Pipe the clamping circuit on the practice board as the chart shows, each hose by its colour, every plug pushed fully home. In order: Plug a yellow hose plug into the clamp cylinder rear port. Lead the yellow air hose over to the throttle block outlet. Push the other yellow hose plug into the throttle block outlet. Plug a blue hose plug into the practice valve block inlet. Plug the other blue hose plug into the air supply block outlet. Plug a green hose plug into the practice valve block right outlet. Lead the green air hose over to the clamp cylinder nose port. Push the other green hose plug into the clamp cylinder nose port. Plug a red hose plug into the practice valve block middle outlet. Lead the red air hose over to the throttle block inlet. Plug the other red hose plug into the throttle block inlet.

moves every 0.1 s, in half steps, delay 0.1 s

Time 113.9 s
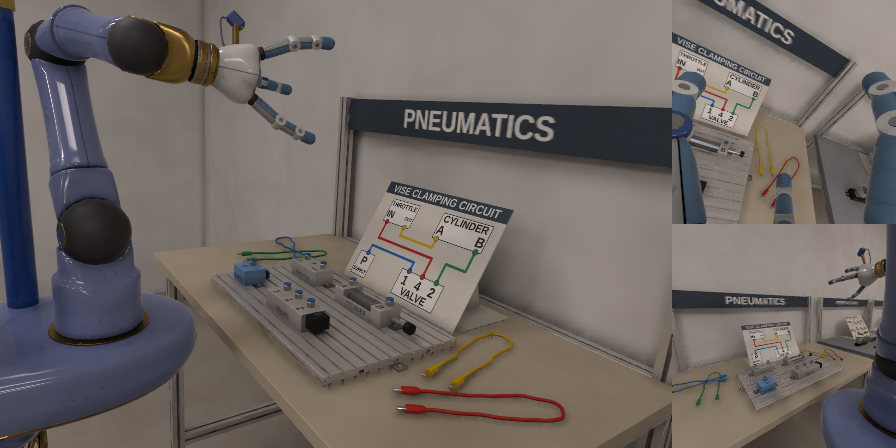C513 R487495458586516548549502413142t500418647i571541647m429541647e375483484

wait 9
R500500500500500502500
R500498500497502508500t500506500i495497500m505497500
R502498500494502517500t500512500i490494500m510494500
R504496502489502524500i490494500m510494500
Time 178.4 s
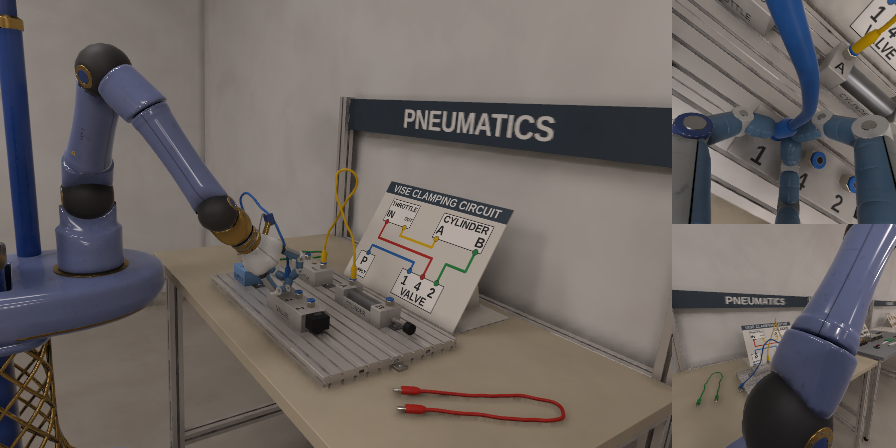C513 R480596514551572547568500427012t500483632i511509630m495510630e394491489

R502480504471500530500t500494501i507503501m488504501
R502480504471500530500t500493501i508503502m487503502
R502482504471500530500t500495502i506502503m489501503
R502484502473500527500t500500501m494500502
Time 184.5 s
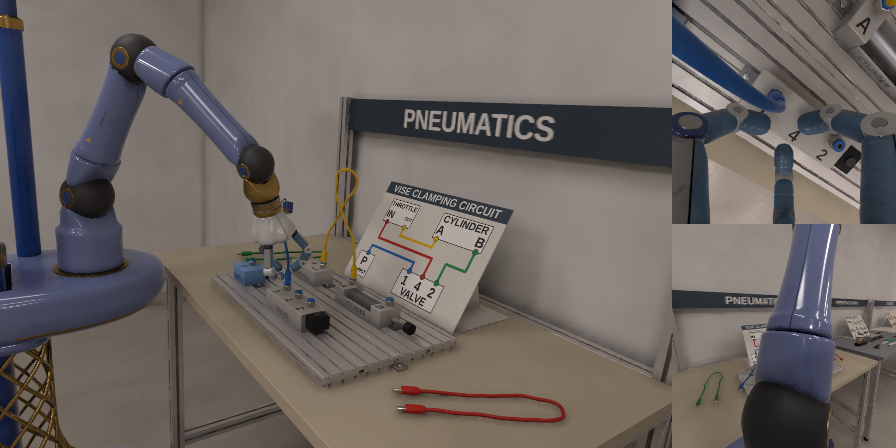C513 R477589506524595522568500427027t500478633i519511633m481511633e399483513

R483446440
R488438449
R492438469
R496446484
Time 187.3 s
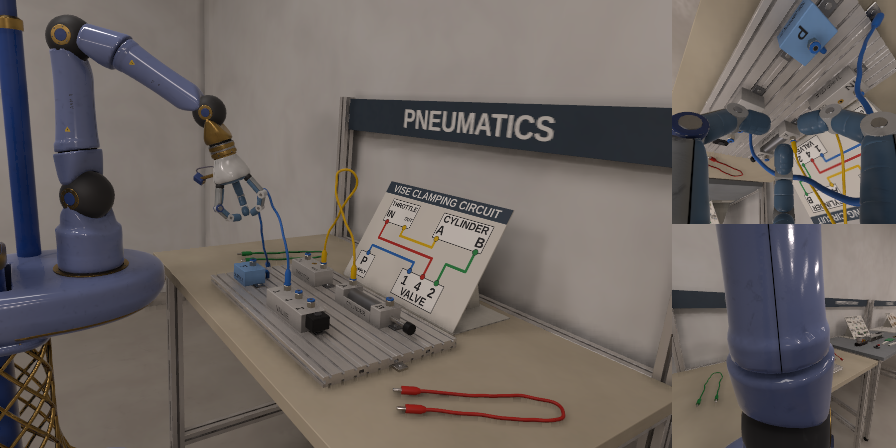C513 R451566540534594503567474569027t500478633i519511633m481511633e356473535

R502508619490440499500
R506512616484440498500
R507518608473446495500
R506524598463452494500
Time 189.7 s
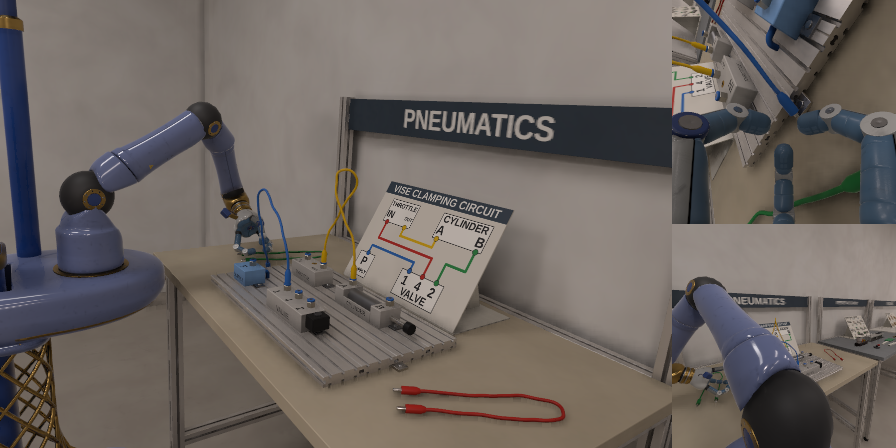C513 R452602592547550427473587541027t500478633i519511633m481511633e415514581

R510510487504496503500
R516512480509494507500
R519514478513492509500
R519512476515490510500
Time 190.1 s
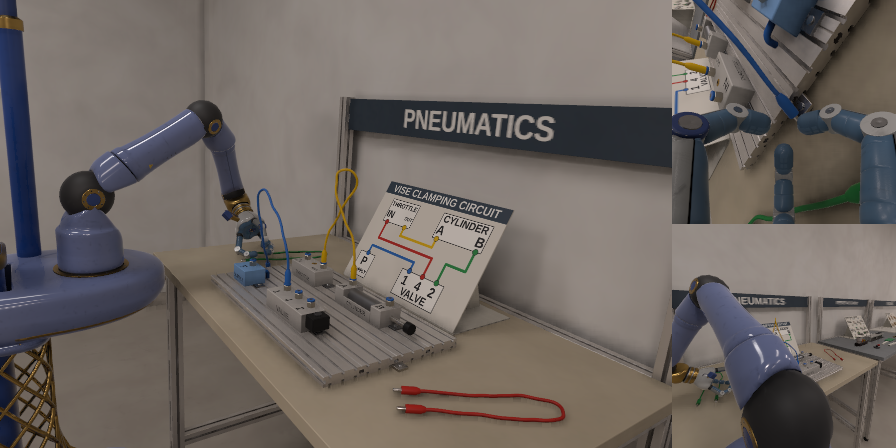C513 R455604590548553430469585543027t500478633i519511633m481511633e416513578

R519514474515490510500
R517514476511492509500
R516516480
R514516484502498502500
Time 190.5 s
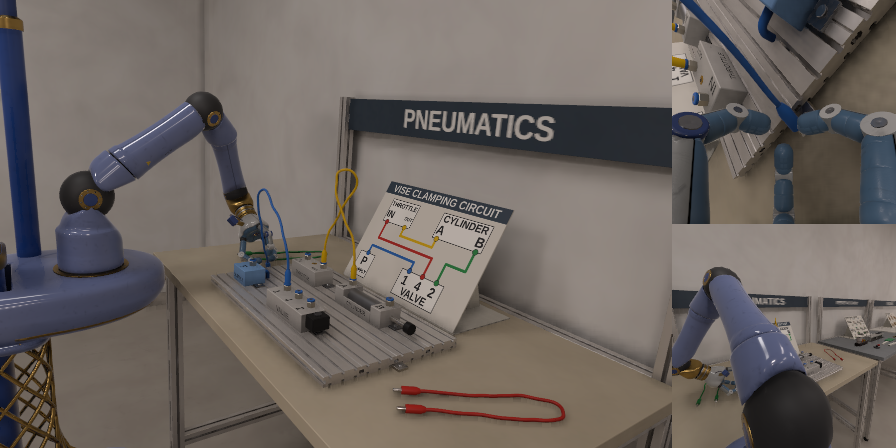C513 R458607585548563439461578549027t500478633i519511633m481511633e418508570

R512516486
R509512487
R507508491
R505504493
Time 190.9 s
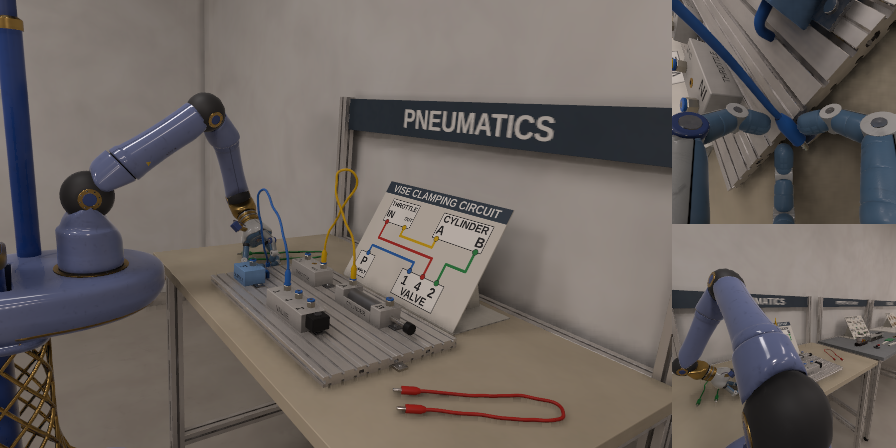C513 R461611582548563440460577549027t500478633i519511633m481511633e419509569

hold
Ri501500500
hold
Rt500502500i499498501m503499500
R500500500t500505500i497497501m504498500
R498498502m504498500
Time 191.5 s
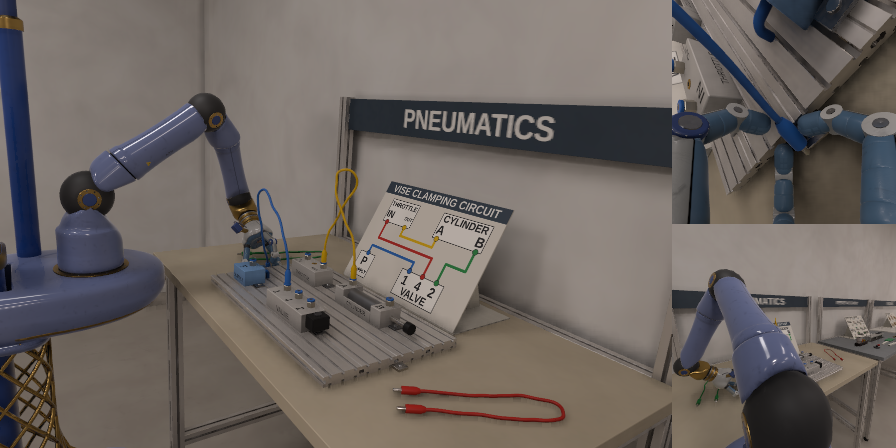C513 R462611581548564440460577549027t500479633i518511632m481511633e420509569

Rt500504500i496497500m504497500
Rt500504500i496497500m504497500
R498498500t500499500i500499500m504497500
Rt500500499i499498499m501500499
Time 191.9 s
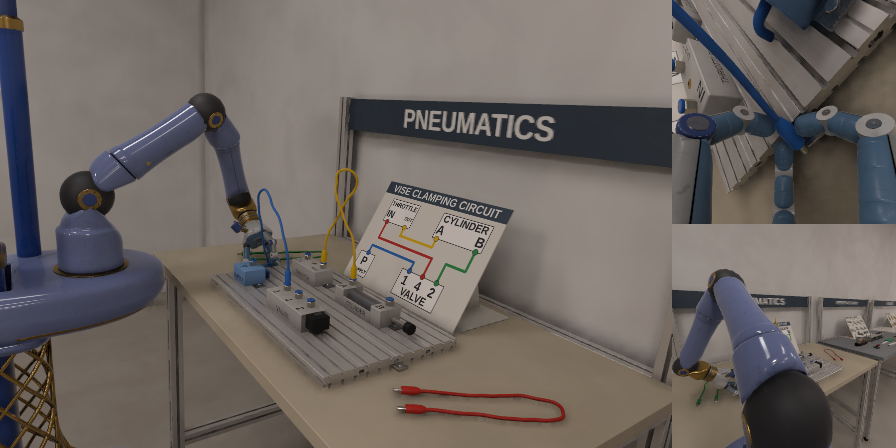C513 R461611582548564440460577549018t500484633i515510633m486508633e420509569

Rt500503497i494495495m505498496
Rt500508495i488493492m509496493
Rt500510494i486492490m512494491
Rm511495493
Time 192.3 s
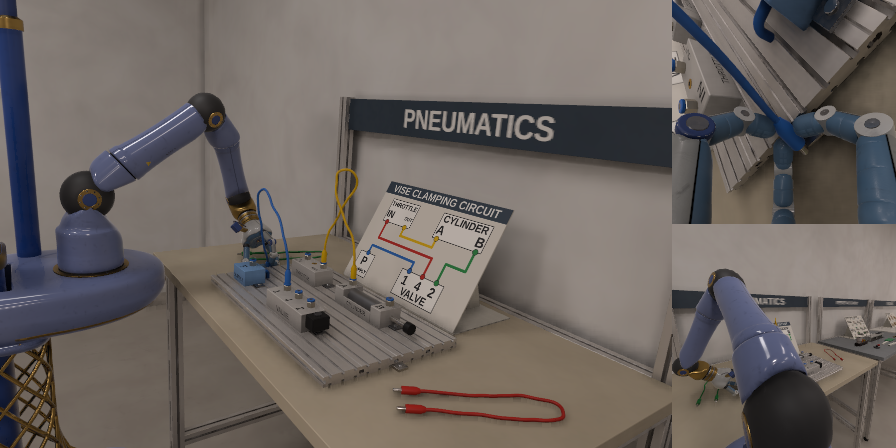C513 R461611582548563440460577549014t500485632i515509632m488506631e419508569

Rt500506496i487491490m508499495
Rt500505497i488489490m507501498
hold
Rm507502498
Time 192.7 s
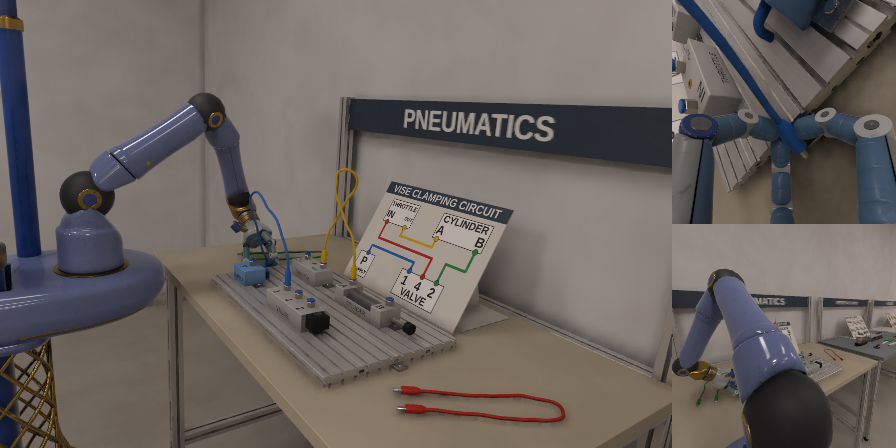C513 R461611582548563440460577549010t500487630i514510632m491502629e419508569

hold
hold
R500488500
R500472500i488488489m508503497
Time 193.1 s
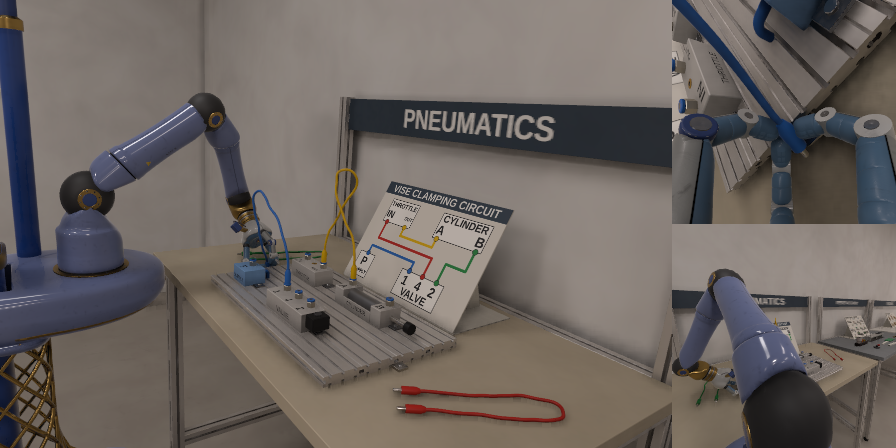C513 R461611582548563440460577549010t500487630i514510632m491502629e419508569

R500456498
R500446498e487468475
R500432496498500502500t500508496i486491491m510497494
R501420490494498503500
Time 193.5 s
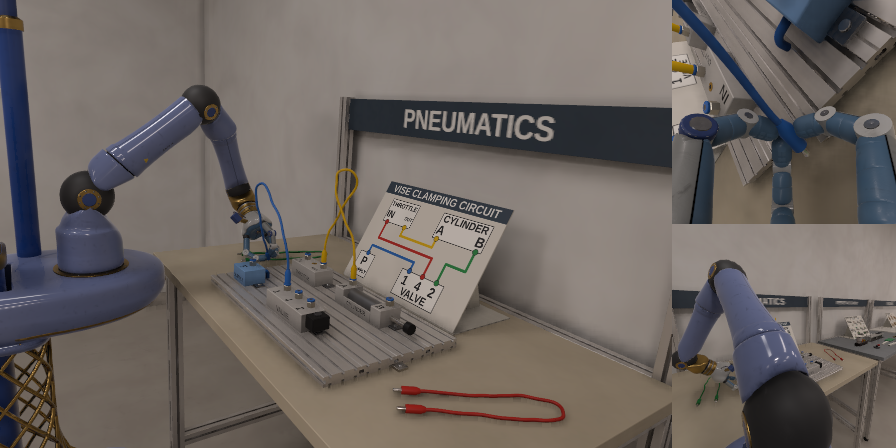C513 R461603582549564440460577549010t500487630i514509632m491503629e417503566

R497410476489494505500
R495410458481492508500
R492434430473490511500
R491464408469490512500
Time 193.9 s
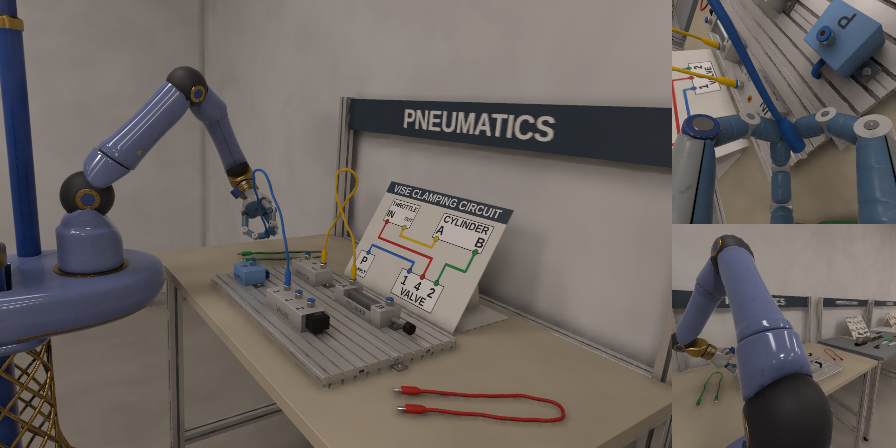C513 R460585577549561437455579542009t500489630i514510633m492501629e409493559

R490488402467490512500
R491500410469490514500
R491510427471492513500
R493518440475492513500e517508492
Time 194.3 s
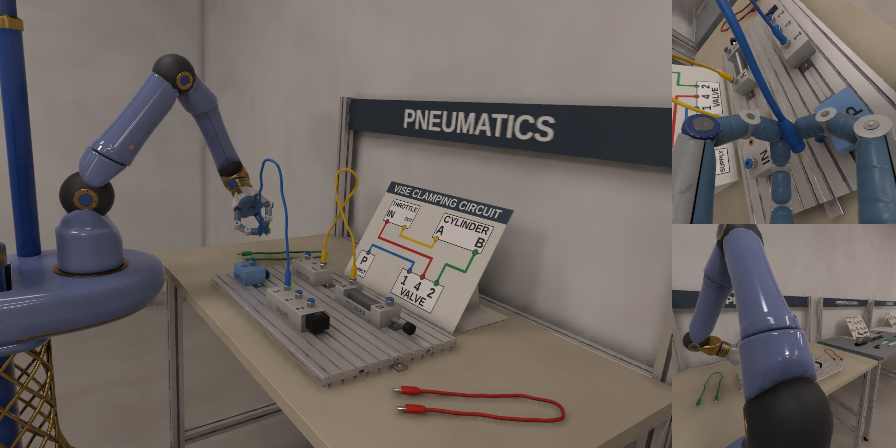C513 R458580558549551429445581520009t500489630i514510633m492501629e405488553

R495524462481492512500
R498526480489494509500
R497518494
R500508498498500502500
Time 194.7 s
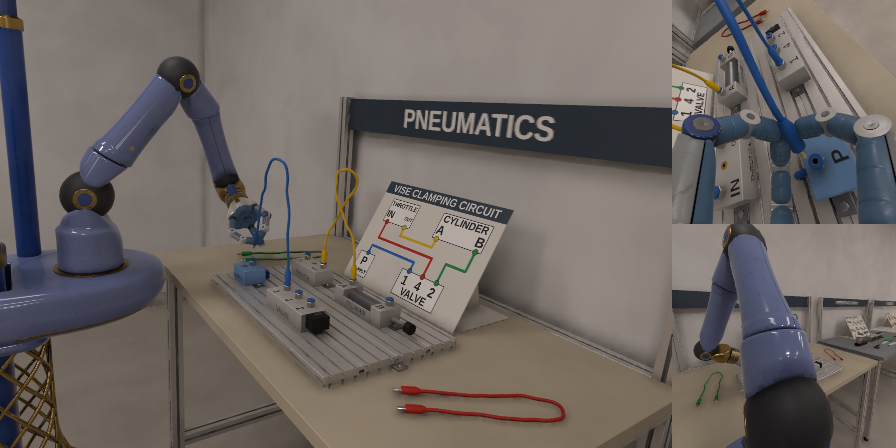C513 R457584549549545425438578506009t500489630i514510633m492501629e409490552

R500500500
hold
hold
hold
R500512502
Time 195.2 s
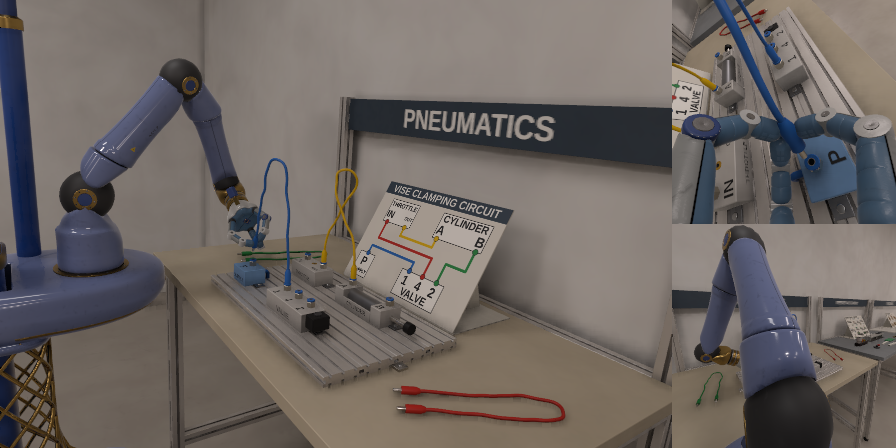C513 R457585548548545425437577506009t500489630i514510633m492501629e409491552

R500522502
R500526502
R500522500
R500518500
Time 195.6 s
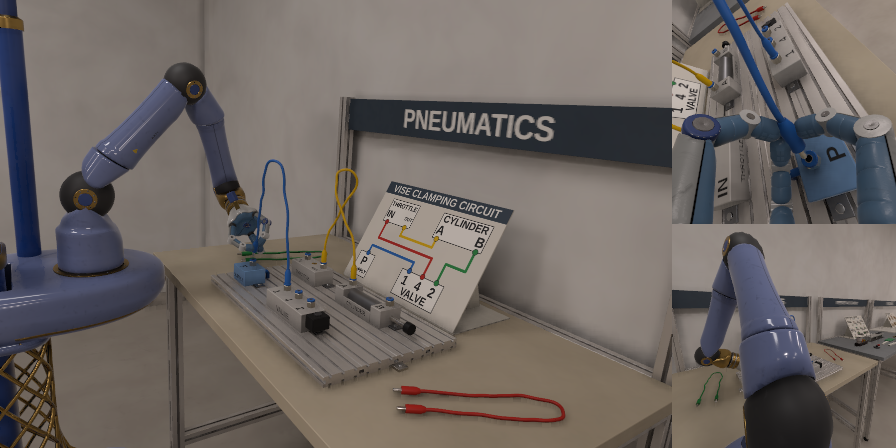C513 R457589549548545425437577506009t500489630i514510633m492501629e412493554

R500514500
R497508506
R493502511
R492502515
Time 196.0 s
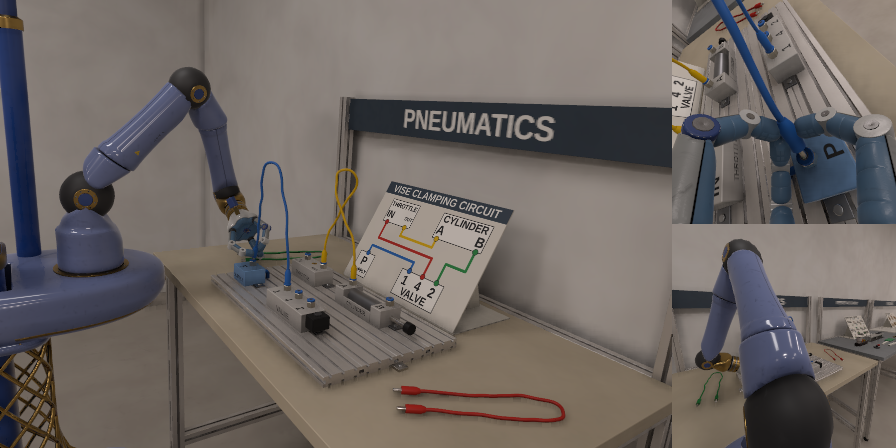C513 R457592549548545425437577506009t500489631i514510633m492501629e414495555

R492502517
R492504517i484492489m508500495
R494508517
R497510512
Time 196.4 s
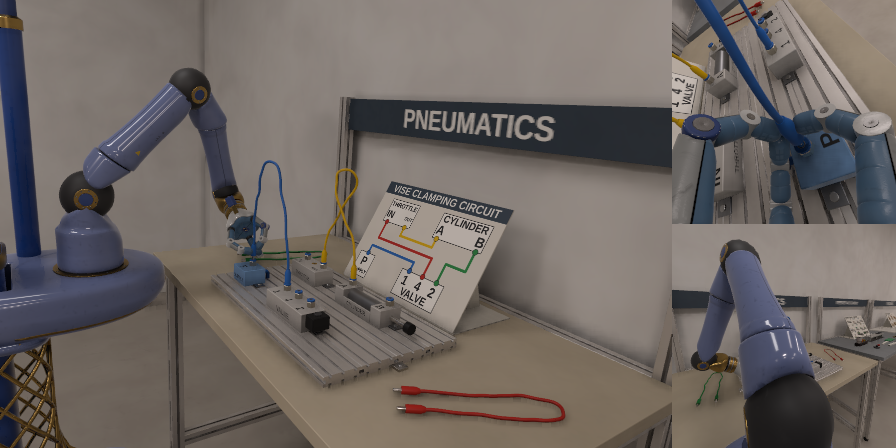C513 R456592552548545425437577506008t500489630i517507634m493500629e413495557

R501510510
R502512504
R502510502
R500508500
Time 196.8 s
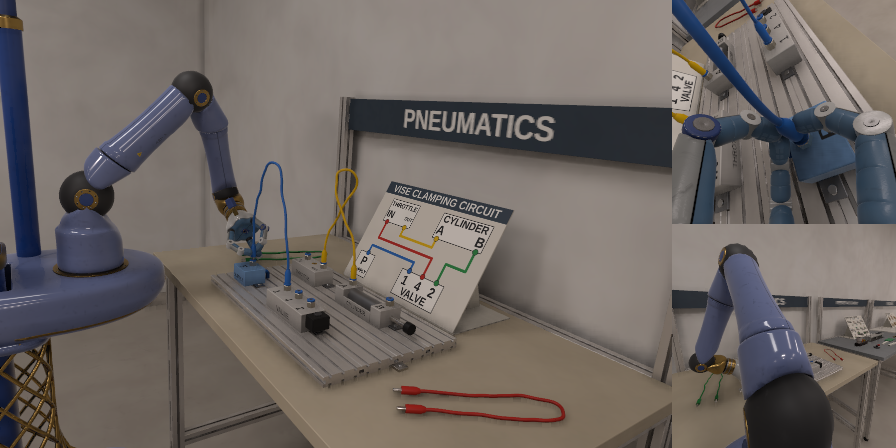C513 R456593553548545425437577506008t500489630i518507634m493500629e414497558

hold
R500506502
hold
hold
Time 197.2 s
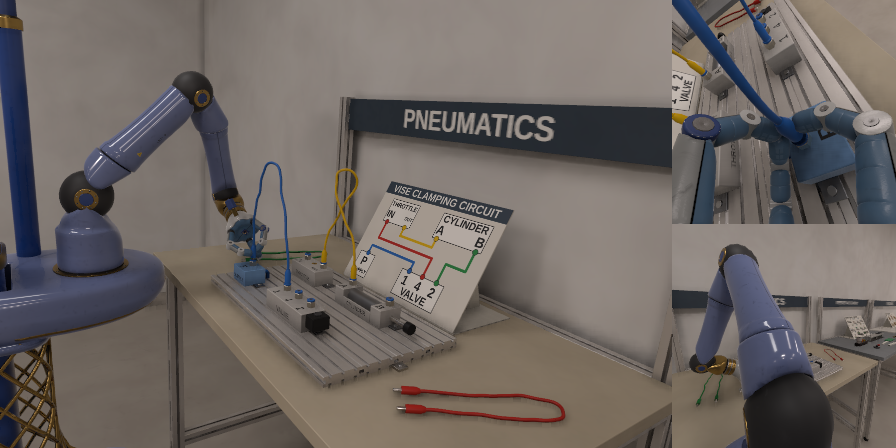C513 R456594553548545425437577506008t500489630i518506634m493499629e415497558

hold
hold
R500506502509500505500t500508495i480492486m510499492
R500506502515500510500t500512491i474489478m516496485
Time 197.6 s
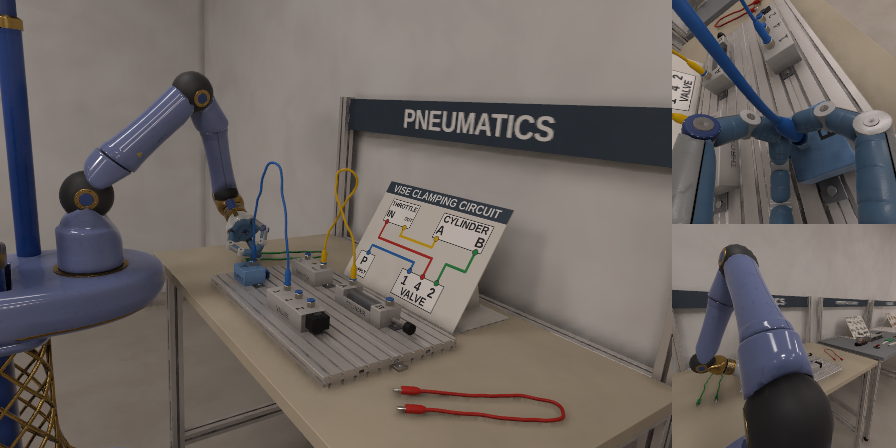C513 R456594553548545425437577506008t500489630i518506633m493499629e415497558

R500508500520500512500t500513491i473489478m517495485
R500512502520500512500t500513491m517495484
R500516502515500510500
R498520502511500507500
